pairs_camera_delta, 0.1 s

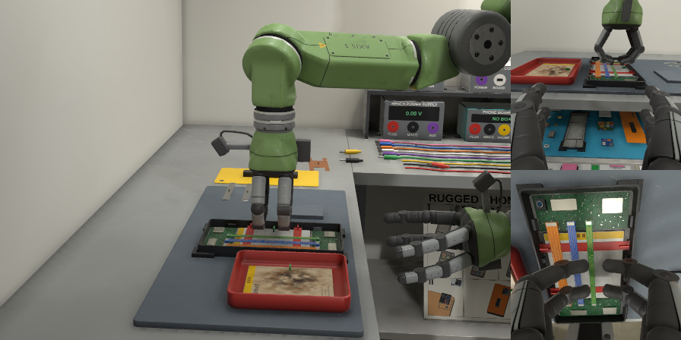R 26 86 1131, -1 97 24, 9 -24 97, 15, tips 18 -15 131, 18 16 130, -18 16 130, -18 -15 130. L 201 106 1064, -99 13 10, 7 -23 97, 126, tips 18 74 147, 18 -74 147, -18 -74 146, -18 74 147. Base. Camera 379, 1 -97 -24

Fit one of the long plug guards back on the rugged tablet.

R: position x=-4 y=-14 z=+27 rotation rx=-0.1 ry=+7.9 rz=+1.9 grip=+1 thumb thumb_x=+0 thumb_y=+0 thumb_z=+0 index index_x=+0 index_y=+1 index_z=+0 middle middle_x=+0 middle_y=-1 middle_z=+0 ring ring_x=+0 ring_y=+0 ring_z=+0 | L: position x=+0 y=+0 z=+0 thumb thumb_x=+0 thumb_y=+0 thumb_z=+0 index index_x=+0 index_y=+1 index_z=+0 middle middle_x=+0 middle_y=+0 middle_z=+0 ring ring_x=+0 ring_y=+0 ring_z=+1 | base forward=+0 left=+0 turn_left=+0.0
